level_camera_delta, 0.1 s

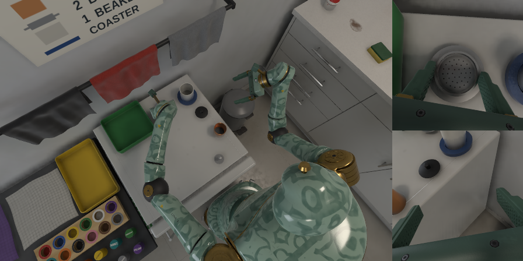R 190 849 468, -76 65 0, 1 1 100, 110. L -156 910 410, -20 85 49, 92 -1 39, 64. Base. Camera 1795, 0 95 31, 100 0 0

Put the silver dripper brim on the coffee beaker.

R500500500 L502477498500500500497 B500500500
